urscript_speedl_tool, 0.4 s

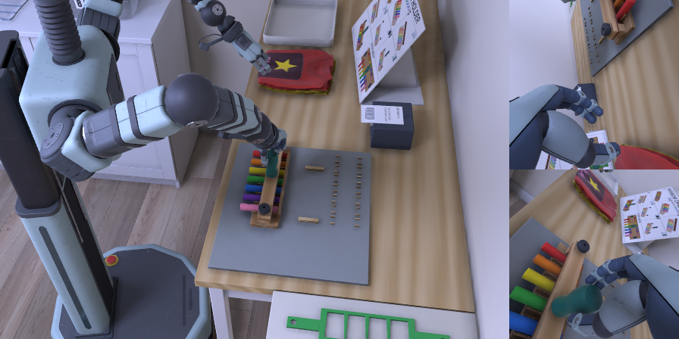R 3 1007 1037, 0 100 -1, 45 1 89, 39, tips 13 14 105, 20 65 105, 5 65 105, -8 33 55. L -19 976 1376, 43 85 30, -58 0 82, 36, tips 13 -15 104, 20 -64 105, 5 -64 105, -8 -34 56. Base. Camera 1908, -3 71 70, 100 4 0

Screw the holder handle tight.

speedl(in_tool([0.002, 0.001, 0.001, 0.00, -0.01, -1.91]), a=5) # right
rq_move(133) # right
set_thumb([0.000, 0.000, 0.000]) # right
set_index([0.000, 0.000, 0.000]) # right
set_middle([0.000, 0.000, 0.000]) # right
set_ring([0.000, 0.000, 0.000]) # right
speedl(in_tool([0.000, -0.001, 0.000, 0.00, 0.00, 0.00]), a=5) # left
rq_move(141) # left
set_thumb([0.000, 0.000, 0.000]) # left
set_index([0.000, 0.000, 0.000]) # left
set_middle([0.000, 0.000, 0.000]) # left
set_ring([0.000, 0.000, 0.000]) # left
set_base([0.000, 0.000, 0.000])
